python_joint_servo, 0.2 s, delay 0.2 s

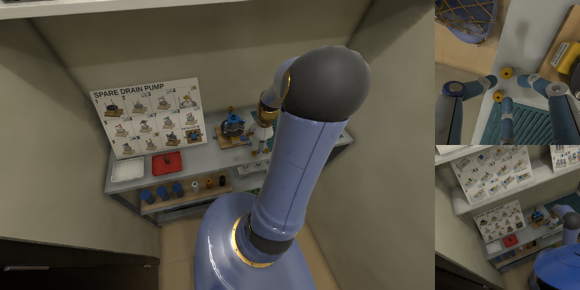R joints 10 13 -8 125 3 42 -11, 396 -106 73, 0 0 -100, 99 -15 0, 35, tips 0 -26 146, 22 13 146, -23 13 147. Torso joints 510. Base. Head -11 55. Camera 11 138 674, 57 -11 -82, -18 -98 0
arm.servo_j([0.176, 0.223, -0.145, 2.190, 0.048, 0.732, -0.197])
arm.gripper.move(0.035)
arm.move_thumb(0.000, -0.026, 0.146)
arm.move_index(0.022, 0.013, 0.146)
arm.move_middle(-0.023, 0.013, 0.147)
torso.move(0.510)
base.move(0.000, 0.000, 0.000)
head.move(-0.185, 0.953)

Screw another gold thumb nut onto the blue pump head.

arm.servo_j([0.207, 0.288, -0.111, 2.220, 0.051, 0.636, -0.386])
arm.move_thumb(0.000, -0.025, 0.146)
arm.move_index(0.021, 0.013, 0.147)
